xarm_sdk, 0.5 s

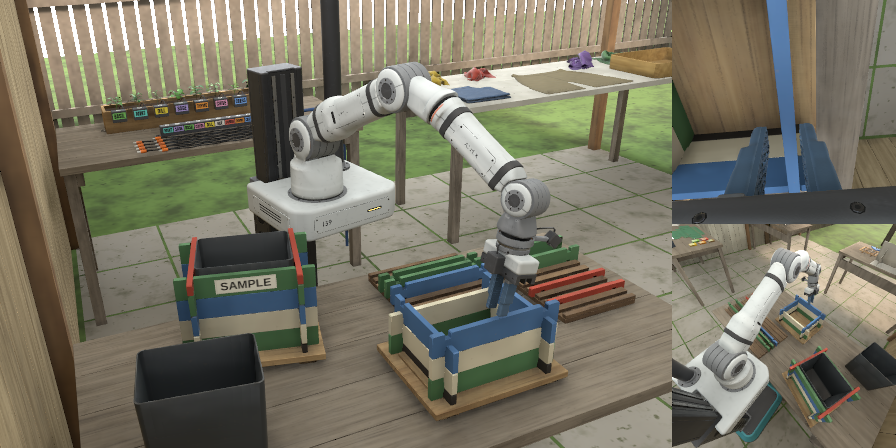R 748 -14 202, -3 -19 -98, 98 -18 0, 24. Base. Camera 1488 -856 880, -77 49 -41, 55 83 -3
arm.set_servo_cartesian([748.2, -13.9, 202.3, 179.9, 11.2, 79.5])
arm.set_gripper_position(182)
base.move(0.0, 0.0, 0.0)

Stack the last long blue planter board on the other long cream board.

arm.set_servo_cartesian([669.1, 26.7, 230.9, 180.3, 8.7, 79.5])
base.move(-0.2, 0.0, 0.0)
